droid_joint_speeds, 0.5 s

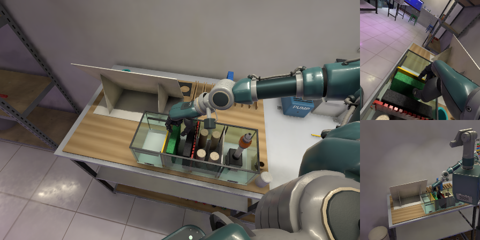R joints 93 78 -123 120 96 -22 -16, 416 -186 167, -4 19 -98, 68 72 11, 17, tips 15 24 124, 16 69 125, 6 44 74, -10 41 66, -22 39 59. Torso joints 775. Base. Head -28 54. Camera 116 -39 706, 51 -27 -81, -47 -88 0

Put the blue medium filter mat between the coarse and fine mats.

[0.03, 0.04, 0.01, 0.04, -0.13, -0.02, 0.18, 0.82, 0.000, 0.000, 0.000, 0.000, 0.000, 0.000, 0.000, 0.000, 0.000, 0.000, 0.000, 0.000, 0.000, 0.000, 0.000, 0.000, 0.000, 0.000, 0.000, 0.00, 0.00]
